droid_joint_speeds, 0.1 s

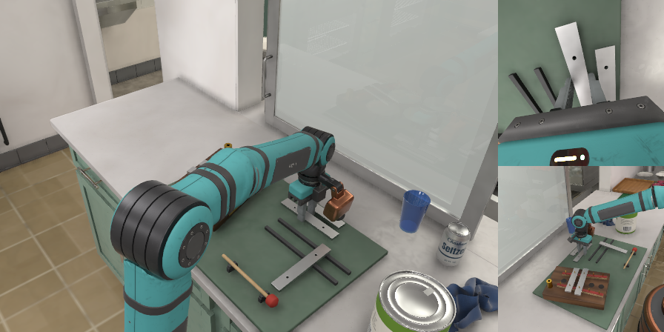R joints -12 7 103 0 69 106, 698 135 28, 1 1 -100, 100 -8 1, 28. Camera -77 -397 865, 58 56 -59, 70 -71 1

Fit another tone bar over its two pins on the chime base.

[-0.10, -0.09, -0.07, 0.00, 0.17, 0.02, 1.00]
